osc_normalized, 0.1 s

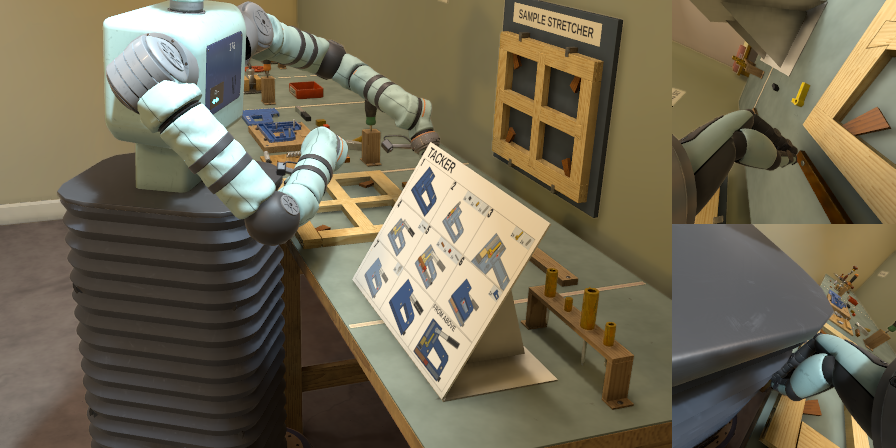R 173 114 61, -23 -12 -97, -48 88 0, 0, tips 11 33 103, 18 40 105, 3 40 104. L 477 279 62, 23 12 -97, -48 88 0, 0, tips 11 -35 105, 18 -42 105, 3 -43 105. Base. Camera 642 -1434 693, -21 90 -37, 97 23 0

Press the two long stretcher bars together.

[-0.004, 0.003, -0.054, 0.000, 0.000, 0.000, 1.00, 0.000, 0.000, 0.000, 0.000, 0.000, 0.000, 0.000, 0.000, 0.000, -0.004, 0.004, -0.056, 0.002, -0.006, 0.007, 1.00, 0.000, 0.000, 0.000, 0.000, 0.000, 0.000, 0.000, 0.000, 0.000, 0.000, 0.000, 0.000]
